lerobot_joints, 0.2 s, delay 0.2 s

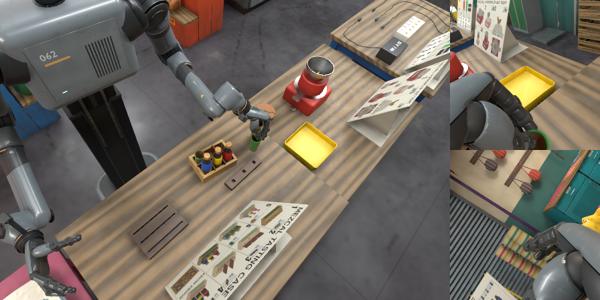R joints -30 12 1 101 -32 33 138, 459 -284 218, 60 79 14, 80 -60 1, 96, tips 17 -13 122, 29 106 123, 6 107 125, -18 107 121. L joints -23 21 -4 123 -17 -75 95, 434 413 145, 38 -9 -92, -24 -97 -1, 0, tips 16 -40 123, 24 -53 125, 6 -52 124, -13 -42 57. Torso joints 817. Camera 748 -98 979, -35 38 -86, 63 78 8
{"right_j1.pos": -29.9, "right_j2.pos": 12.4, "right_j3.pos": 1.1, "right_j4.pos": 101.0, "right_j5.pos": -31.7, "right_j6.pos": 33.3, "right_j7.pos": 138.2, "right_grip.pos": 100, "right_thumb_x.pos": 16.9, "right_thumb_y.pos": -12.7, "right_thumb_z.pos": 121.9, "right_index_x.pos": 29.1, "right_index_y.pos": 106.0, "right_index_z.pos": 123.5, "right_middle_x.pos": 5.6, "right_middle_y.pos": 107.0, "right_middle_z.pos": 124.6, "right_ring_x.pos": -18.0, "right_ring_y.pos": 106.8, "right_ring_z.pos": 121.1, "left_j1.pos": -22.6, "left_j2.pos": 21.2, "left_j3.pos": -4.1, "left_j4.pos": 122.8, "left_j5.pos": -17.2, "left_j6.pos": -74.7, "left_j7.pos": 94.8, "left_grip.pos": 0, "left_thumb_x.pos": 16.3, "left_thumb_y.pos": -40.3, "left_thumb_z.pos": 122.9, "left_index_x.pos": 24.0, "left_index_y.pos": -52.9, "left_index_z.pos": 124.7, "left_middle_x.pos": 5.6, "left_middle_y.pos": -52.1, "left_middle_z.pos": 123.8, "left_ring_x.pos": -13.5, "left_ring_y.pos": -42.1, "left_ring_z.pos": 56.9, "t1.pos": 817.1}

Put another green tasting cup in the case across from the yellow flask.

{"right_j1.pos": -29.9, "right_j2.pos": 12.4, "right_j3.pos": 1.1, "right_j4.pos": 101.1, "right_j5.pos": -31.7, "right_j6.pos": 33.2, "right_j7.pos": 138.2, "right_grip.pos": 100, "right_thumb_x.pos": 16.8, "right_thumb_y.pos": -12.7, "right_thumb_z.pos": 121.9, "right_index_x.pos": 29.1, "right_index_y.pos": 105.9, "right_index_z.pos": 123.5, "right_middle_x.pos": 5.6, "right_middle_y.pos": 107.0, "right_middle_z.pos": 124.6, "right_ring_x.pos": -18.0, "right_ring_y.pos": 106.8, "right_ring_z.pos": 121.1, "left_j1.pos": -39.8, "left_j2.pos": 18.8, "left_j3.pos": -11.1, "left_j4.pos": 137.1, "left_j5.pos": -25.2, "left_j6.pos": -71.6, "left_j7.pos": 95.9, "left_grip.pos": 0, "left_thumb_x.pos": 19.2, "left_thumb_y.pos": -57.2, "left_thumb_z.pos": 116.0, "left_index_x.pos": 23.0, "left_index_y.pos": -43.0, "left_index_z.pos": 120.7, "left_middle_x.pos": 5.6, "left_middle_y.pos": -45.8, "left_middle_z.pos": 120.8, "left_ring_x.pos": -13.4, "left_ring_y.pos": -42.1, "left_ring_z.pos": 56.8, "t1.pos": 816.6}
